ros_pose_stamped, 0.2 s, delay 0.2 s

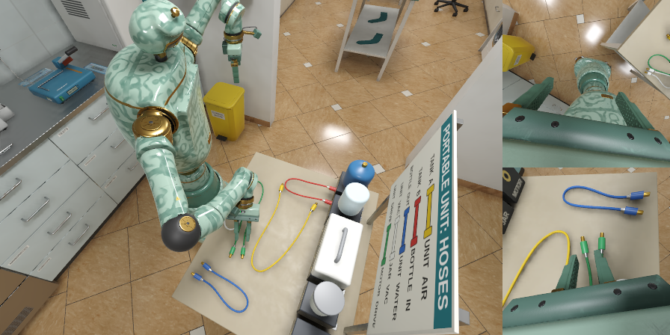R 312 -438 56, -6 -65 -76, -100 9 0, 29. L 290 138 336, 0 0 -100, 0 -100 0, 110. Base. Camera 380 -741 898, -4 58 -81, 100 1 -4
right_pose: {position: {x: 0.3124, y: -0.4382, z: 0.0558}, orientation: {x: 0.634, y: -0.691, z: 0.233, w: 0.258}}
right_gripper: {position: 0.0285}
left_pose: {position: {x: 0.2904, y: 0.1377, z: 0.3364}, orientation: {x: -1.000, y: 0.000, z: 0.000, w: 0.000}}
left_gripper: {position: 0.1100}
base: {forward: 0.0000, left: 0.0000, turn_left: 0.000}

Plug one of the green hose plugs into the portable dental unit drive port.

right_pose: {position: {x: 0.3127, y: -0.4401, z: 0.0512}, orientation: {x: 0.633, y: -0.693, z: 0.232, w: 0.257}}
left_pose: {position: {x: 0.2905, y: 0.1381, z: 0.3363}, orientation: {x: -1.000, y: 0.000, z: 0.000, w: 0.000}}
